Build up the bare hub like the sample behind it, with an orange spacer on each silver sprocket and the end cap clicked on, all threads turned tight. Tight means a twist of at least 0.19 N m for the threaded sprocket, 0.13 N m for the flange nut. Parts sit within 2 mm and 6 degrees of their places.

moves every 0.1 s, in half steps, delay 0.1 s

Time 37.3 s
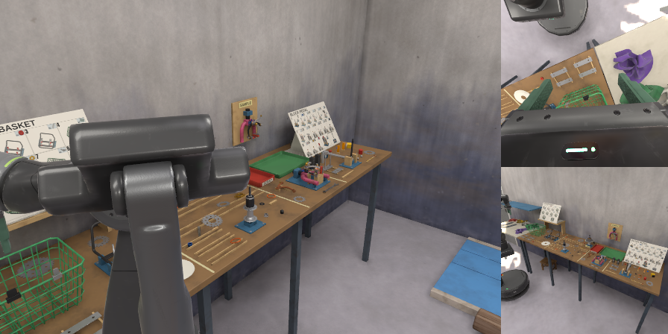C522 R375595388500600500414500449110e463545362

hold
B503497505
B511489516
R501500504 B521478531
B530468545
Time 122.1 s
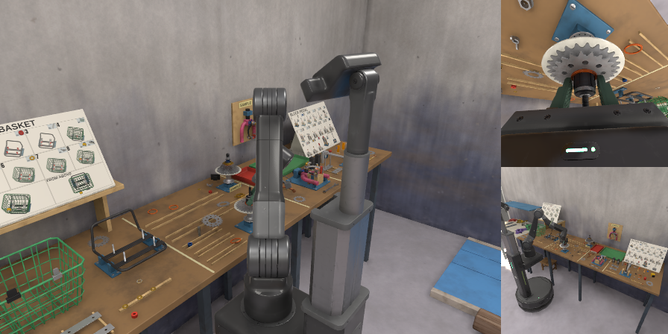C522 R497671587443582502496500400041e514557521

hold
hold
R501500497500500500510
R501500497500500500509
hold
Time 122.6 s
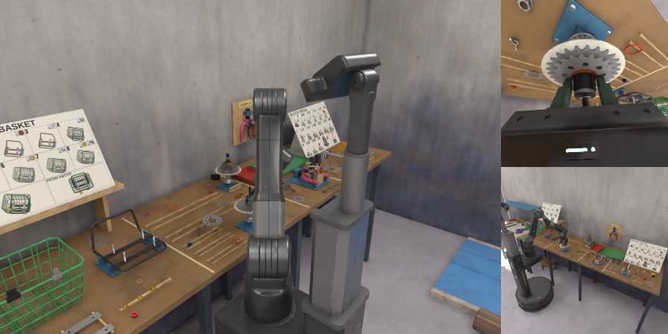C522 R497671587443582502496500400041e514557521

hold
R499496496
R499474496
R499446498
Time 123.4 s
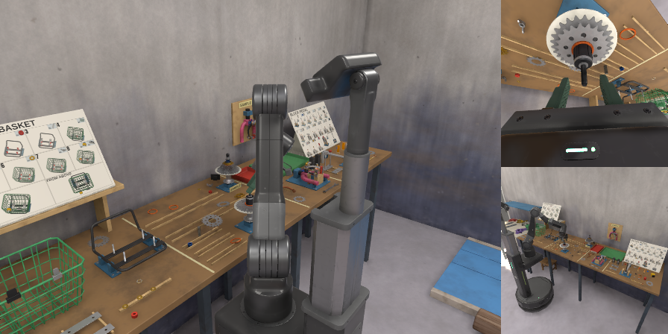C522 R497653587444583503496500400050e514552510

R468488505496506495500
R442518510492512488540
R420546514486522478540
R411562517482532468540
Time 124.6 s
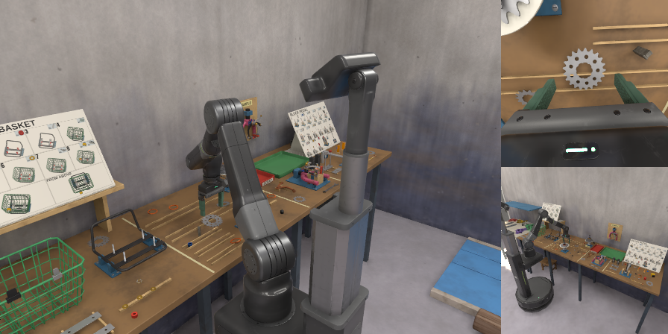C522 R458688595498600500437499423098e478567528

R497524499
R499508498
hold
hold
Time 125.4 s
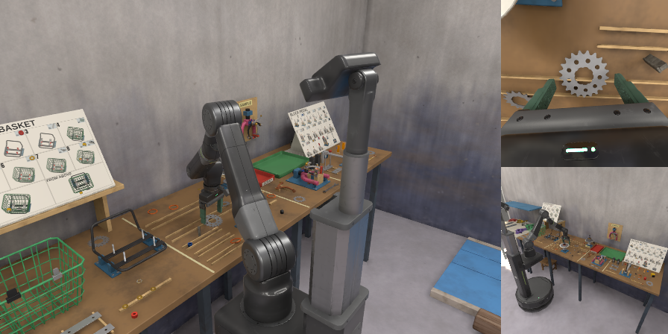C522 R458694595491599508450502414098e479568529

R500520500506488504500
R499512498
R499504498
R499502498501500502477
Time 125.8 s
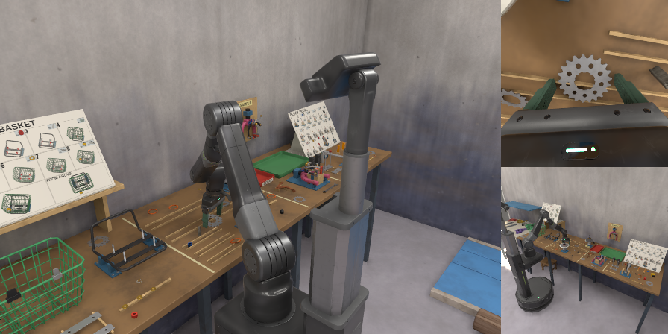C522 R458697595489599510454504411098e479568530

hold
hold
hold
hold
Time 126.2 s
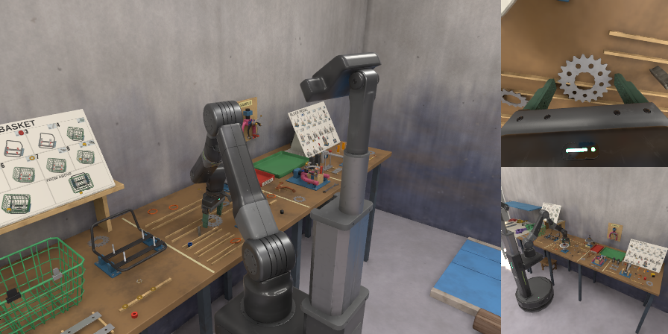C522 R458697596488599511454504411086e479568530

hold
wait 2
R501494496
R501486496
R501466497
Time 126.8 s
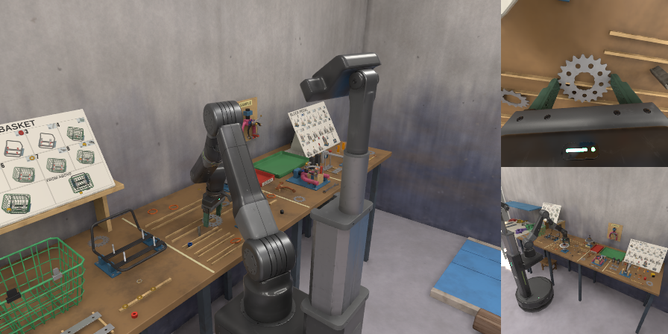C522 R458696595488599510454504411085e479568530

R506448498499500498500
R511428496499500496500
R521414493497500497500
R536400489496498495500
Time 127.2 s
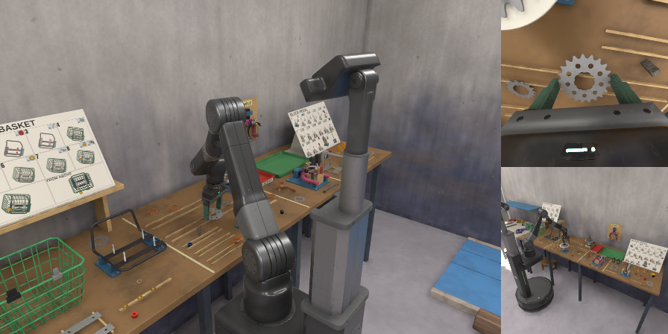C522 R460684595489599509454503411085e484561522

R553394487495498491500
R569396484493500492500
R581404482493500492500
R591418480493498492500
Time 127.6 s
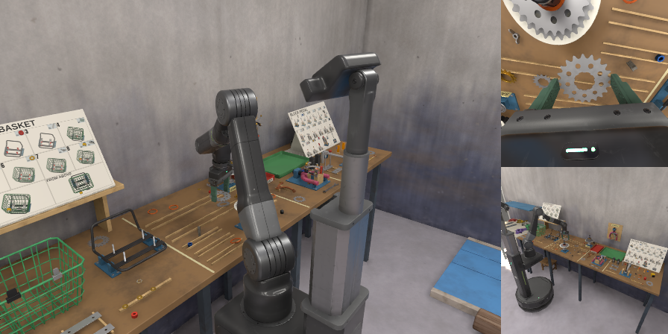C522 R473662592494600505455502411085e494553511

R594436479493498492500
R589458481495500493500
R577478483496500495500
R555502487
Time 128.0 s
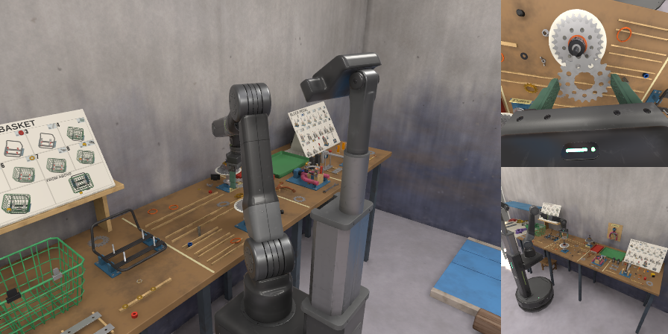C522 R492649588499600501456500410085e502550505

R535522492
R518538496
R506546498
R499548498
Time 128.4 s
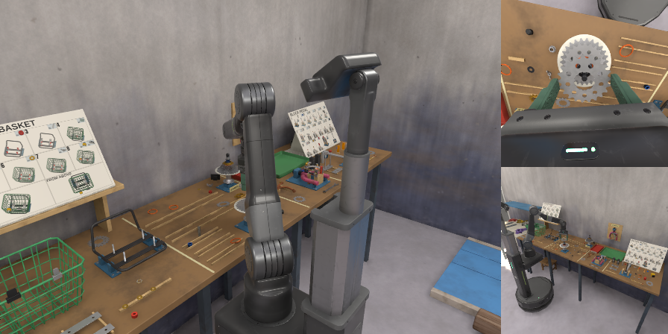C522 R499655587500600500456500410085e502551507

R497542499
R499526496
hold
hold
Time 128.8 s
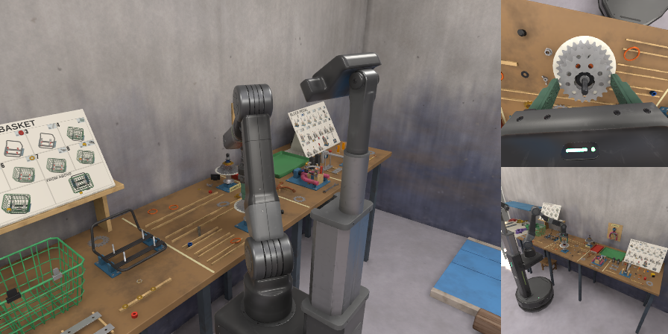C522 R499663587500600500456500410085e502552510

hold
hold
R500502500502500499500
R498506501
R497508499
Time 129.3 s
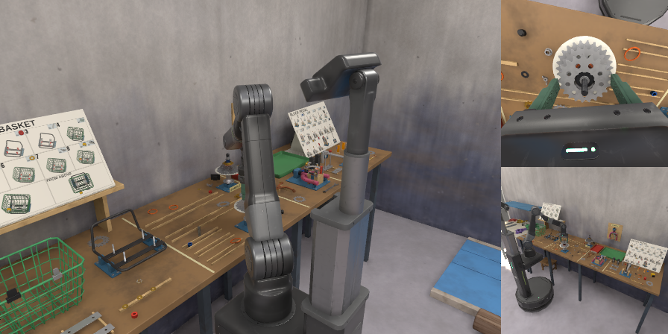C522 R499663587500600501456501410085e502552511

R499510498
R501510497
R499510498
R499510498
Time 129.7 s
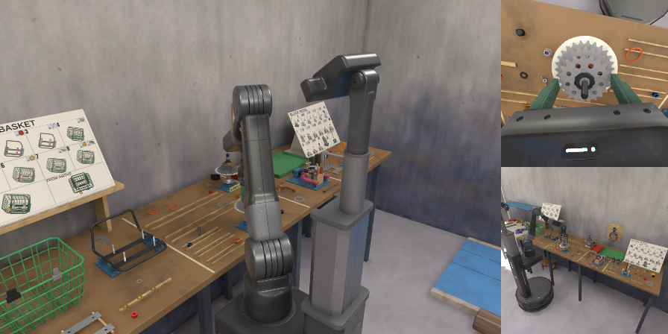C522 R499666587500600501456501410085e501553512

R499510498
R499508498
R499508498
R499508498
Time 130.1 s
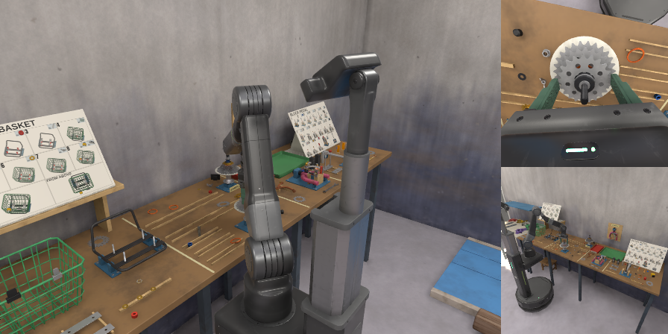C522 R499668587500600501456501410085e501554513

R499508498
R499508498
R499510498
R500510500
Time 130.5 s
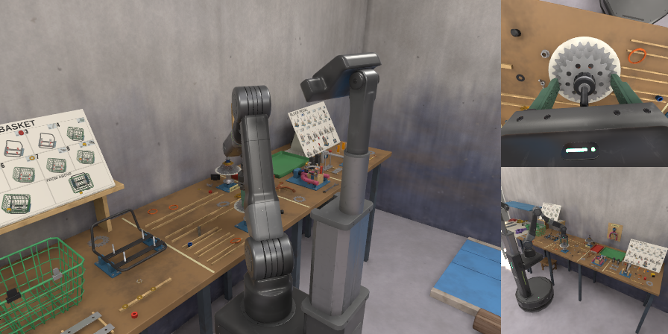C522 R499670587500600501456501410085e500554514

R500508500
R500504500
hold
hold
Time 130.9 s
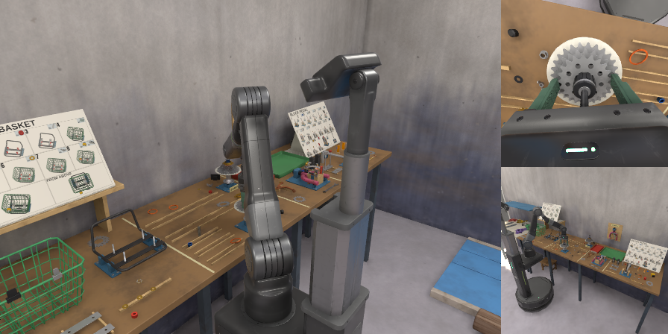C522 R499672587500600500456500410085e500555515

R499498498502500499510
R499498498502500499509
hold
hold
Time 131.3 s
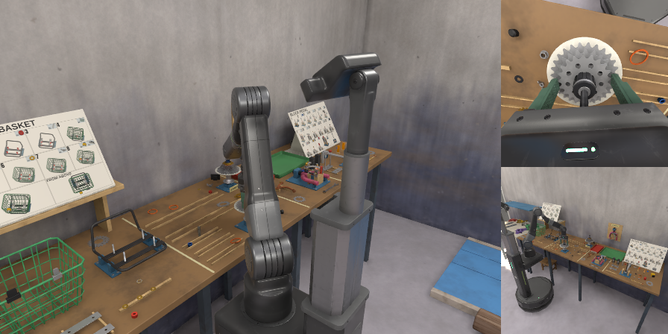C522 R499672587500600501456501410095e500554515

R501494497
R501472497
R499446498
R499422498
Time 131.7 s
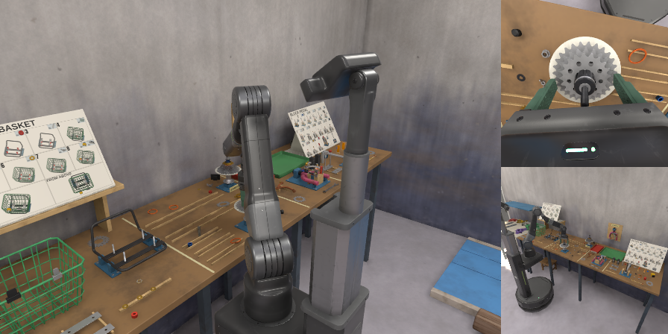C522 R499666587500600501456501410094e501553512

R497410499
R489410500
R472422504
R438450516
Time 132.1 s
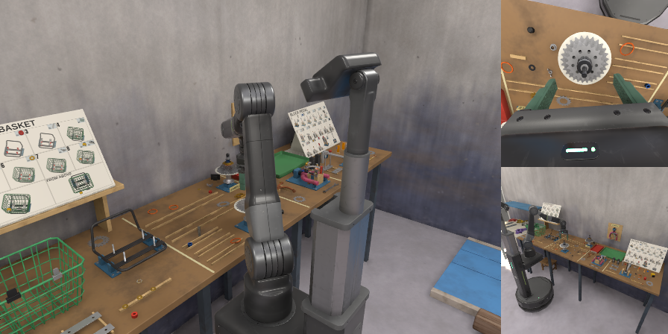C522 R496647588500600501456501410094e502550504

R403478526500504500460
R386502530498506501460
R382516532500508500460
R382526532500508500463
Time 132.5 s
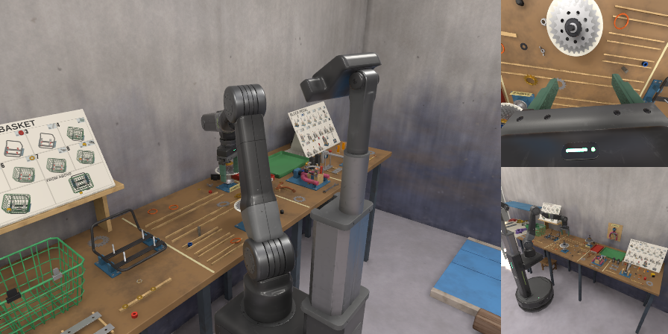C522 R473646595501600501452501412067e493554511

R384532531501508502500
R386536530501508502500
R386536530501510502500
R386540530501510502500
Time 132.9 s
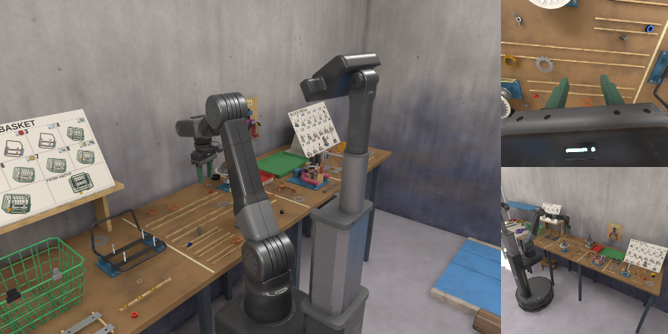C522 R447654602501600500447501415052e479562521

R388542532501510502500
R390544531501510502500
R392548530501510502500
R391552528500508500500
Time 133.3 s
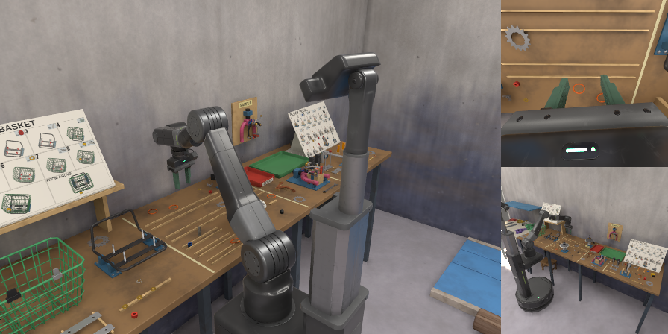C522 R422664609500600500440500420052e464576531

R393554528500508500500
R399560528501508502500
R408564527501506502500
R425564521501504502500
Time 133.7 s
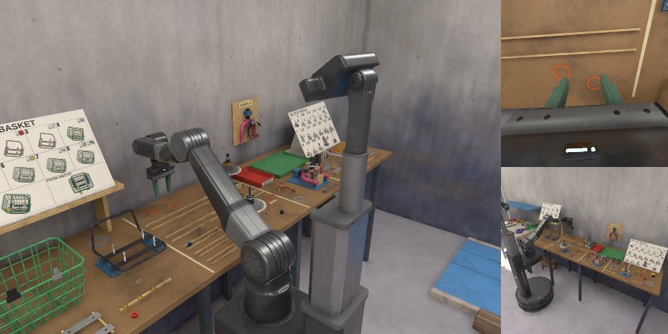C522 R400677615501600500436500423052e448598539

R446562515
R467554508
R482546504
R494526502
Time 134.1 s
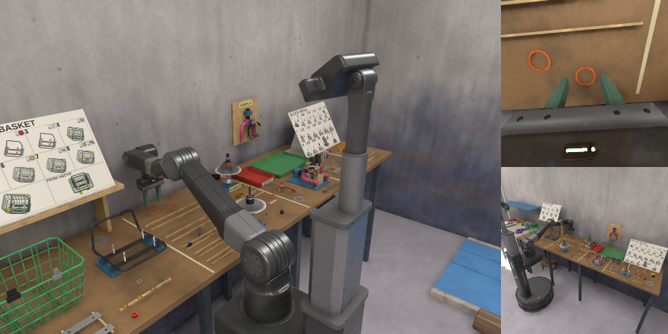C522 R391690617500600500435500424052e442612542

hold
hold
hold
hold
R504498499
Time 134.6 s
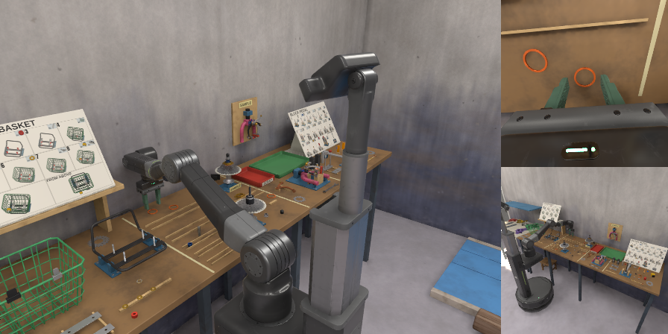C522 R391691618500600500435500424052e441612542

hold
hold
hold
R496514501
R491528505
